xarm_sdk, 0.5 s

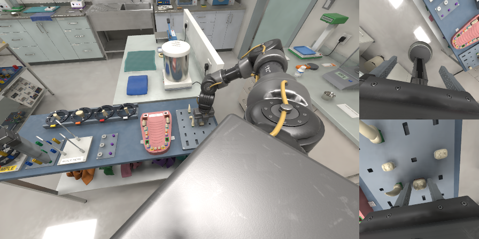R 353 -521 37, 0 0 -100, -62 -79 0, 43. L 371 112 463, 0 0 -100, 0 -100 0, 110. Base. Head -47 52. Camera 102 -55 717, 43 -45 -78, -73 -69 0
right.set_servo_cartesian([353.0, -520.5, 37.3, 180.0, 0.0, -38.0])
right.set_gripper_position(330)
left.set_servo_cartesian([370.6, 112.0, 462.7, 180.0, 0.0, 0.1])
left.set_gripper_position(850)
base.move(0.0, 0.0, 0.0)
head.move(-46.6, 51.6)

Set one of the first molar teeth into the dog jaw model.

right.set_servo_cartesian([353.3, -520.8, 37.0, 179.9, 0.0, -38.0])
right.set_gripper_position(0)
left.set_servo_cartesian([370.8, 112.3, 462.7, 180.0, 0.0, 0.1])
base.move(0.1, 0.0, 0.0)
